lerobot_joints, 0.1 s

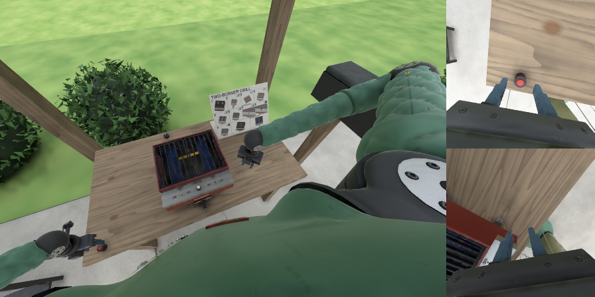R joints 78 66 -120 138 53 -68 127, 420 -277 206, 0 0 -100, -71 -70 0, 32. L joints 17 86 -73 122 49 -48 50, 355 524 68, 0 0 -100, -1 -100 0, 54. Torso joints 945. Base. Head -21 56. Camera 125 -24 892, 52 -21 -83, -36 -93 0
{"right_j1.pos": 78.0, "right_j2.pos": 65.8, "right_j3.pos": -120.4, "right_j4.pos": 138.1, "right_j5.pos": 53.3, "right_j6.pos": -67.7, "right_j7.pos": 126.7, "right_grip.pos": 29, "left_j1.pos": 17.0, "left_j2.pos": 86.2, "left_j3.pos": -72.6, "left_j4.pos": 121.5, "left_j5.pos": 49.0, "left_j6.pos": -47.8, "left_j7.pos": 50.2, "left_grip.pos": 49, "t1.pos": 944.9, "forward.pos": 0.0, "left.pos": 0.0, "turn_left.pos": 0.0, "pan.pos": -21.3, "tilt.pos": 55.5}

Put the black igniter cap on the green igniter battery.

{"right_j1.pos": 78.0, "right_j2.pos": 65.8, "right_j3.pos": -120.4, "right_j4.pos": 138.1, "right_j5.pos": 53.3, "right_j6.pos": -67.8, "right_j7.pos": 126.7, "right_grip.pos": 29, "left_j1.pos": 16.1, "left_j2.pos": 85.2, "left_j3.pos": -73.1, "left_j4.pos": 120.3, "left_j5.pos": 47.5, "left_j6.pos": -46.9, "left_j7.pos": 51.4, "left_grip.pos": 49, "t1.pos": 944.9, "forward.pos": 0.0, "left.pos": 0.1, "turn_left.pos": 0.0, "pan.pos": -21.2, "tilt.pos": 55.5}
